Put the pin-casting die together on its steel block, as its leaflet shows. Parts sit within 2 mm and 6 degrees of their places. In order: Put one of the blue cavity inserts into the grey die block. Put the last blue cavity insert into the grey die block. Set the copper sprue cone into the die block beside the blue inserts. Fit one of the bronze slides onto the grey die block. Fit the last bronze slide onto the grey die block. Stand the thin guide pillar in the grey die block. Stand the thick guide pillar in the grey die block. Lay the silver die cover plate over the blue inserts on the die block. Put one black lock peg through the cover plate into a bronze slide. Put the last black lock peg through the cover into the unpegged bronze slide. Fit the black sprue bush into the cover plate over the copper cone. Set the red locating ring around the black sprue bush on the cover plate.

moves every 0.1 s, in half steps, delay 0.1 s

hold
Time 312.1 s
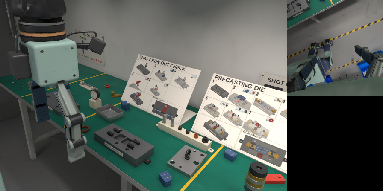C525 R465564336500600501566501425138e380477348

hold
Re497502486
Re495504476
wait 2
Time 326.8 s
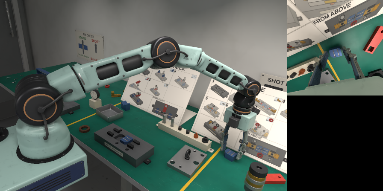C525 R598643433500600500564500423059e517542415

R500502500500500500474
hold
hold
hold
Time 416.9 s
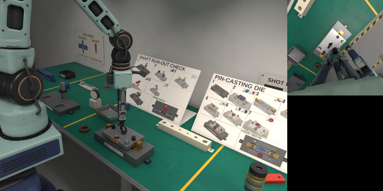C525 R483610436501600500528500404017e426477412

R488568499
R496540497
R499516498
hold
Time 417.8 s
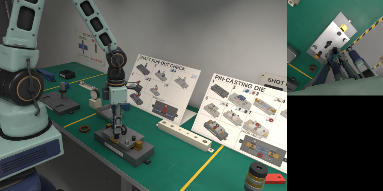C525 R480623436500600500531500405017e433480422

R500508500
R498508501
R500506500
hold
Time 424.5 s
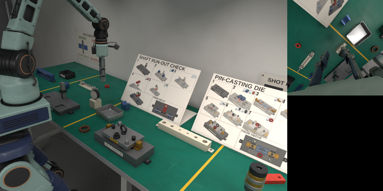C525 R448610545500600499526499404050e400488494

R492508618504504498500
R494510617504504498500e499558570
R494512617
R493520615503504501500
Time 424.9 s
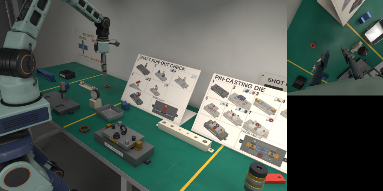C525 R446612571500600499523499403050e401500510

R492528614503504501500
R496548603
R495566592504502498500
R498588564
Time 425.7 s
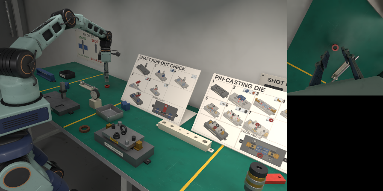C525 R444637605500600499520499402050e406536532

hold
hold
R500500500500500500500
hold
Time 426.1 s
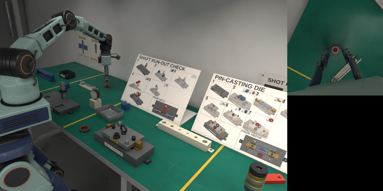C525 R444640605500600500520500402050e407537533

R502506499
R504516498
R504526498
R502528499
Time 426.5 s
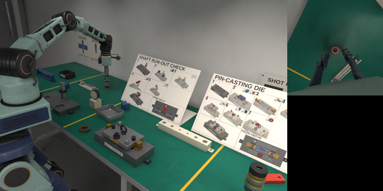C525 R445642605500600500520500402050e407538533

R500522500
hold
hold
hold
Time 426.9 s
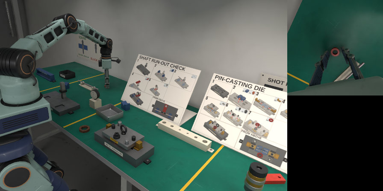C525 R445647605500600500520500402050e408541533

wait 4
R501500497
hold
R500500500
hold
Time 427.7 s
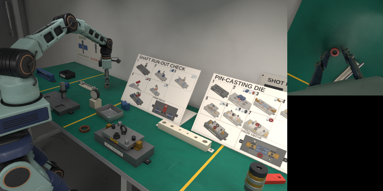C525 R445646604500600500520500402050e408540533

R500500500500500500472
R500500500
hold
hold
hold
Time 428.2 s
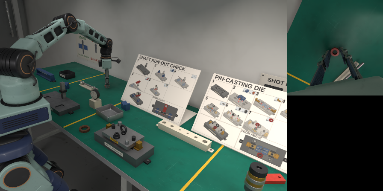C525 R445646605500600500520500402034e407540533

hold
R500496500
R502474495
R504446485
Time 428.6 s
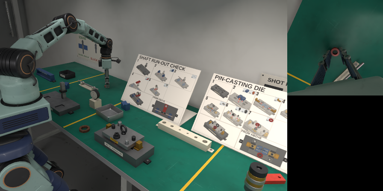C525 R445646604500600500520500402033e407540533

R508426458
R514424430
R520434407498498501500
R522452393e491412446
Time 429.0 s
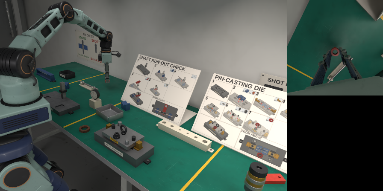C525 R447632596501600501520501402033e406524527

R525466385498498501500
R524474383498496501500
R526478382
R526480382
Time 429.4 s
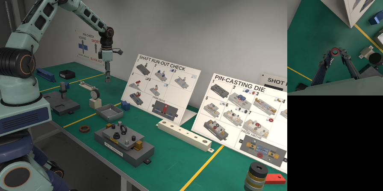C525 R451624572500600501523501403033e405506514

R525482385497498499500
R526482382
R526480382498498501500
R524480383496498502500
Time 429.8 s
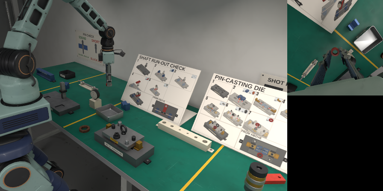C525 R457620546501600501524501403033e406494500

R526482382496496502500
R526482382
R526480382498498501500
R524480383
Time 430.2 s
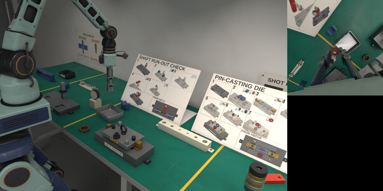C525 R462616521500600501526501403033e408486486

R526480382497498499500
R525482385
R526482382498498501500
R524480383498498501500
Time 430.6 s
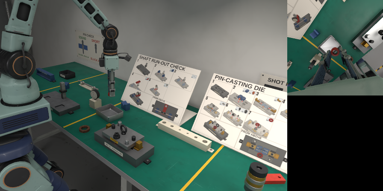C525 R468611495501600501528500404033e407481472

R524480383498498501500
R524482383497496499500
R526484382
R526490382498498501500
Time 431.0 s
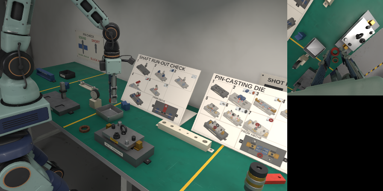C525 R473607470500600501530501405033e407479463

R526502382498498501500
R524520387e547514499
R519550408497498499500
R514572435
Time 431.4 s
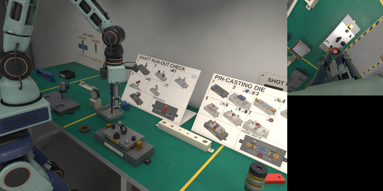C525 R478608444500600501531501405033e414481460

R507572465
R502554490
R498528501
R501508502
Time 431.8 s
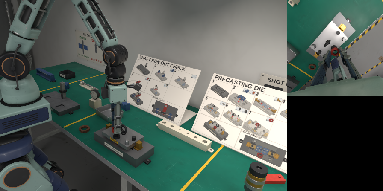C525 R480622435500600500532500405033e427486460

hold
hold
R503504505
R504508509
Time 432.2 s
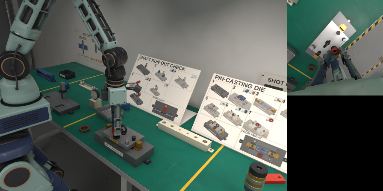C525 R480623435500600500532500405033e428487460

R504510507
R501508502
R499508498
R500508500
